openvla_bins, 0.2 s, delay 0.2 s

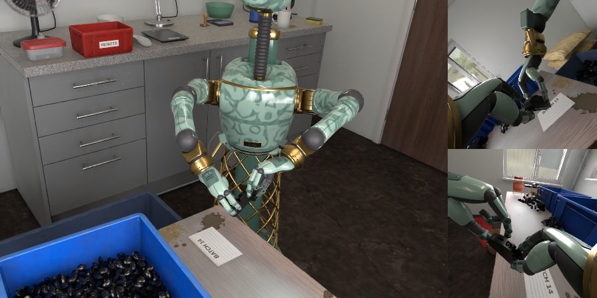R 29 140 1065, 54 68 50, 17 50 -85, 12, tips 12 25 105, 18 48 105, 3 51 106. L 75 110 1055, -41 88 23, 71 15 69, 8, tips 14 -25 105, 13 -54 105, 5 -37 55. Camera 1474, 6 -88 -47

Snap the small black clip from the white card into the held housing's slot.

128 128 128 128 128 128 0 128 128 128 128 128 128 128 128 128 125 129 129 117 154 126 0 128 128 128 128 128 128 128 128 128
